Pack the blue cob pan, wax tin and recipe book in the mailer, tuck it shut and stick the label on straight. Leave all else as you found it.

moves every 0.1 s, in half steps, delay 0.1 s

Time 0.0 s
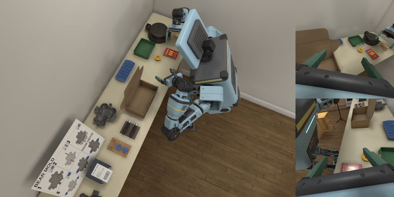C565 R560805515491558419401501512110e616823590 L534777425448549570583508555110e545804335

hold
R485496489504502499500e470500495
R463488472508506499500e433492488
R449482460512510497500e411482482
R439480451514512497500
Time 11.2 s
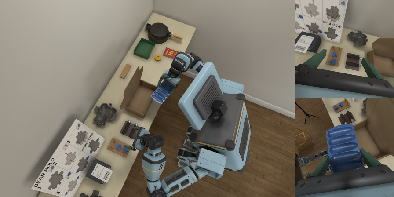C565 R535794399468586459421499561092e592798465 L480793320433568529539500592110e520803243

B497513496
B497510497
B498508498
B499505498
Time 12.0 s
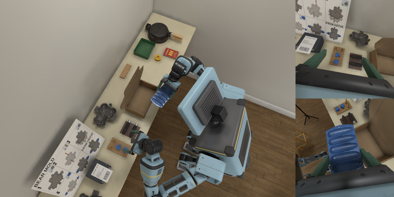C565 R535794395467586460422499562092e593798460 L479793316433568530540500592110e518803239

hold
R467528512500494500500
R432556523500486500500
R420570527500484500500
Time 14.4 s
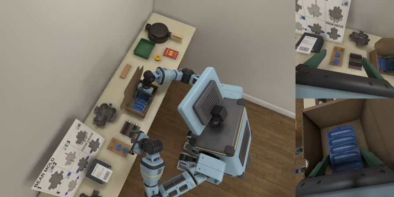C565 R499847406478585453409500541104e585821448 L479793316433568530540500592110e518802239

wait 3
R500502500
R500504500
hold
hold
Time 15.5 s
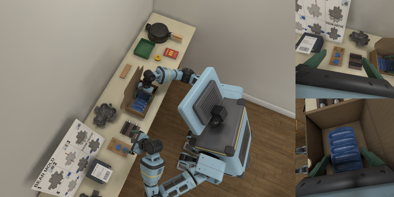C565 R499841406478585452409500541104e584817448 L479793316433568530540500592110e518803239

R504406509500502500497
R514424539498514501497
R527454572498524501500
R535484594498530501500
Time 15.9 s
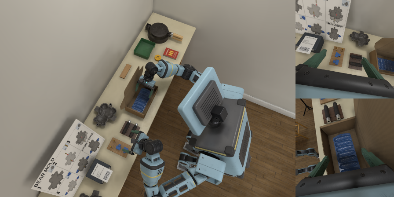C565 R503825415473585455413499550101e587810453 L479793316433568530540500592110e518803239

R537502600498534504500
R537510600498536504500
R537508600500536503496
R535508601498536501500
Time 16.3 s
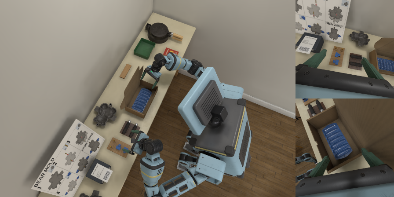C565 R511826437460584463430498571097e603813464 L479793316433568530540500592110e518803239

R538510601497536502500
R538510601498536504500
R536508603498536504496
R536508603498534504500
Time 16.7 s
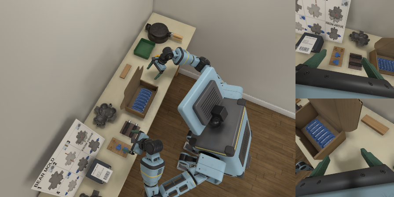C565 R518828457450582473450498586093e615814469 L479793316433568530540500592110e518803239

R539508603500536503500
R539508603498536501500
R536508603498536504497
R539510603498536504500
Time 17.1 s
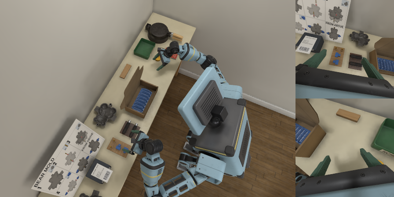C565 R526829480442581486475499597090e628813473 L479793316433568530540500592110e518803239

R539510603500534503500
R539508603500534503500
R536508595500532503500
R524504559498520501500
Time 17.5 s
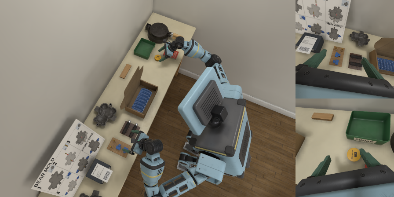C565 R535832503439579501501499600090e637812474 L479793316433568530540500592110e518803239

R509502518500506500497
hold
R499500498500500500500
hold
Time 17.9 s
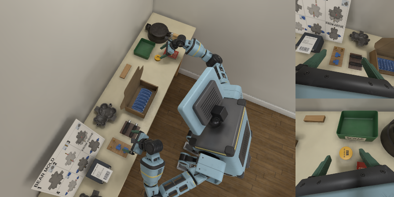C565 R537832508439579505507500600087e639811475 L479793316433568530540500592110e518803239

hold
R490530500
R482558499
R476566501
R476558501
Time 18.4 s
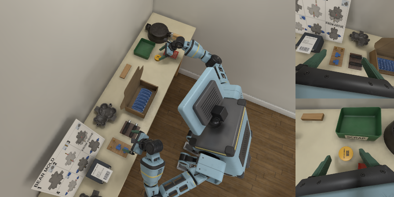C565 R534840507439579504507500600087e637815474 L479793316433568530540500592110e518803239

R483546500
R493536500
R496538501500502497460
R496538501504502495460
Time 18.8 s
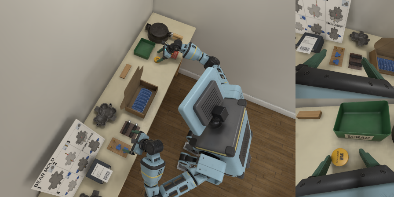C565 R532845507436577503507502600086e635817473 L479792316433568530540500592110e518802239

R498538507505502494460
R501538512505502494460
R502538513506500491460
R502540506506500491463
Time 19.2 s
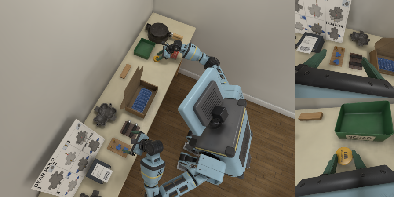C565 R531845507435576504508502600031e635817473 L479793316433568530540500592110e518803239

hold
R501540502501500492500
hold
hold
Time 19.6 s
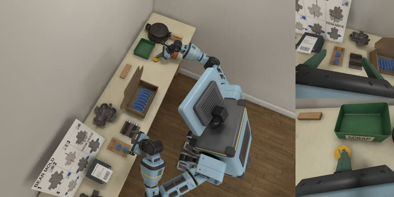C565 R531845507436577505507500600000e635817473 L479793316433568530540500592110e518803239

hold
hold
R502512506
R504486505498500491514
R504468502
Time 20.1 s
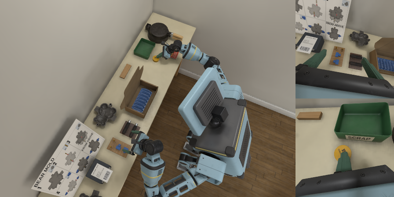C565 R531845507438578504507500600000e634816473 L479793316433568530540500592110e518803239

R504458495502500499532
R505468494
R505482494500500500535
R505486494
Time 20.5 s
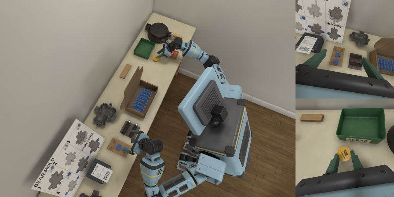C565 R532837507439579505507499600045e635814474 L479792316433568530540500592110e518802239

R505486494500500500536
R506486491
R505488494
R503494498
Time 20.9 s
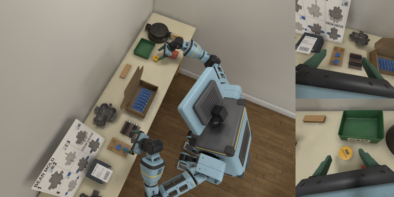C565 R533835505439579505507499600089e636813474 L479793316433568530540500592110e518802239

hold
hold
R490528500
R480554503
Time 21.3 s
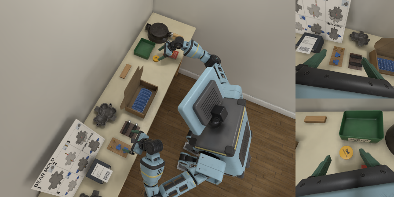C565 R533834505438579505507500600089e636813474 L479793316433568530540500592110e518802239

R474560502497500500500
R477550502
R484538502
R494528502
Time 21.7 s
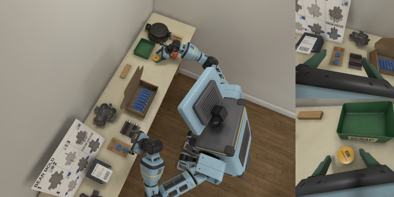C565 R528847505439579504507501600089e632818473 L479793316433568530540500592110e518803239

R498516501
R499506498
hold
R500500500500500500460
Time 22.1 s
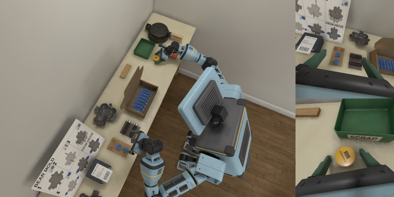C565 R528849505439579504507501600089e632818472 L479793316433568530540500592110e518802239

R500500500500500500460
R500500500500500500460
R500500500500500500460
R500500500500500500490
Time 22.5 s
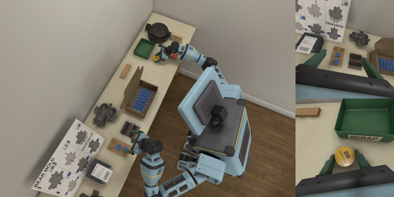C565 R527849505439579504507501600057e632818472 L479793316433568530540500592110e518803239

R500500500500500500490
R500500500500500500490
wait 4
R515482494 L512514516501514502500
R529458486 L524528532505528504500
R529430486 L529532536505534504500
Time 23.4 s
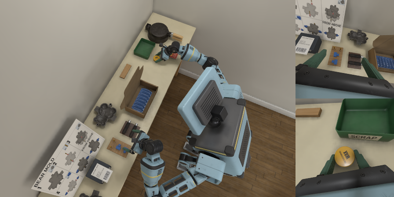C565 R531845504439579504508500600056e635817473 L481796320436567537549499587110e519805237

R516416481500496500500 L529532536505534504500
R492426456500488500500 L527532537505534504500
R475444426500478500500 L527532537505534504500
R465468406500472500500 L529532536505534504500
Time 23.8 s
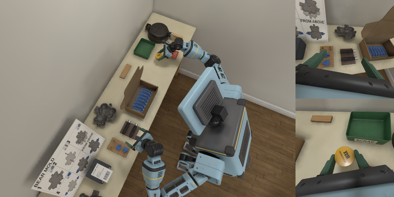C565 R530829494438579499499500600056e634812474 L487803328446563555570498571110e522811234

R460486400500470500500 L529532536505534504500
R461496397500468500500 L529532536505534504500
R462496399500468500500 L529532536505534504500
R462496399500468500500 L531532535505534504500
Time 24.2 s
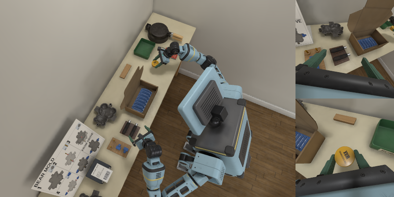C565 R522827474440579486478500598056e628814473 L493809335458560568585499553110e524815232

R462496396500468500500 L528530531505532504500
R462496396500466500500 L517518520502520503500
R464496397499466498500 L506506505501506502500
R465496399497468500500
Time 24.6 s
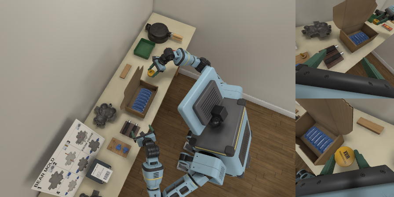C565 R514826451445579472454500589056e616816470 L497814341470557576593500537110e526819232

R465496399498468501500
R462498399500468500500
R462496399500468500500
R465496399501468502500
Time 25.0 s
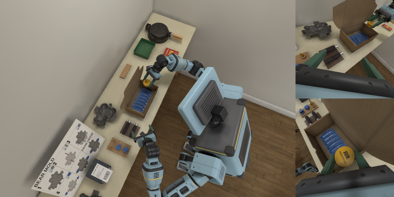C565 R505825426456579457431501572056e598816461 L497814340470557576593500537110e526819232

R465494399501468502500
R465496399500468500500
R463496400500468500500
R463496400500470500500
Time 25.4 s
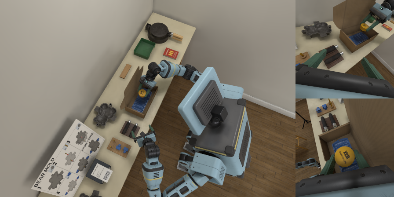C565 R497825403468579448415500553056e584814449 L497814340470557576593500537110e526819232

R466494408498472501500
R481498444498484501500
R494498482500496500500
hold
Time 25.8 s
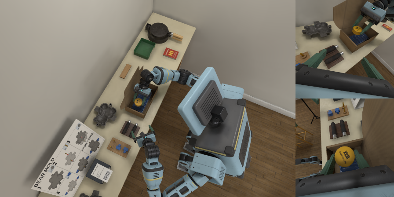C565 R493824390475579444409501541056e575811440 L497814340470557576593500537110e526819232

R501500502
R500506500
R498526501
R498550504501500502500
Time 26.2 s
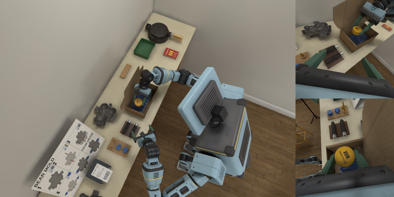C565 R493826390475579444409500541056e576813440 L497814340470557576593500537110e526819232

R498564504
R498566501
R500558500
R500546500
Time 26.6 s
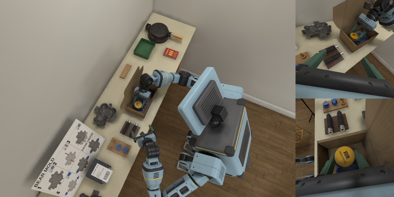C565 R492840391475579444409500541056e578820441 L497814340470557576593500537110e526819232

R501532502
R501524502500500500516
R500514500
hold
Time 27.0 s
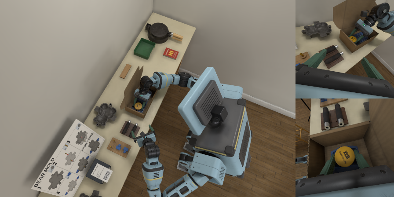C565 R492846391474579444409500541071e579823440 L497814340470557576593500537110e526819232

hold
hold
hold
R500466500
R501432502
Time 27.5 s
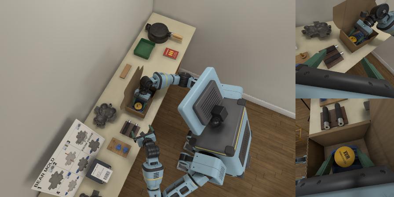C565 R492845391475579444409500541072e579823440 L497814340470557576593500537110e526819232

R505410506500502500500
R512408519500506500503
R528436551500514497500
R545474581501524494503
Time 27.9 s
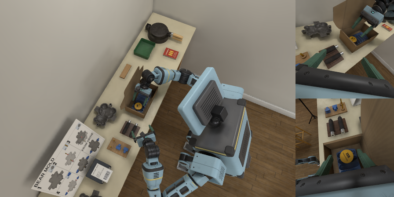C565 R495825396472579446411500546075e580813445 L497814340470557576593500537110e526819232

R553496595501530494500
R553504595502532496504
R553508595502532496500 L500500500
R553508595501530494503
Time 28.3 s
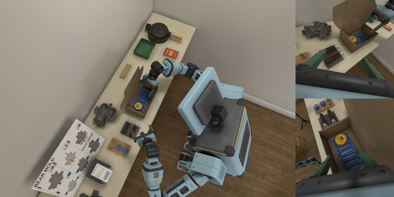C565 R507825418462581455425502567082e596815459 L497814340470557576593500537110e526819232

R553510595501530494500
R553508595501532494503
R554508597504534495500
R554508597504534495503
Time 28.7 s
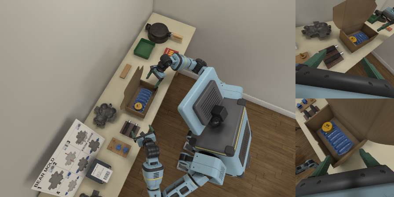C565 R519827439455583467444503583088e613815468 L498814340470557576593500537110e526819232

R554506597501534494500
R554508597501532494503
R553508598504532495500
R553508598504534495503
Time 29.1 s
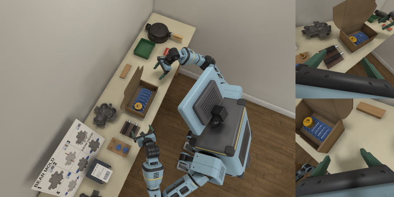C565 R530829458452585478464504593094e626813473 L498814340470557576593500537110e526819232

R554508597501534494500
R554508597501534494503
R556508598502534496500
R556506598502532496503
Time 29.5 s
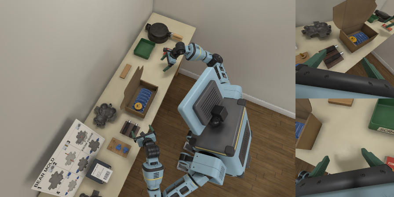C565 R543831483451587494494504600100e643809475 L497814340470557576593500537110e526819232

R557506597504532495500
R556506595504532495504
R556506595501532494500
R556508598502532496503
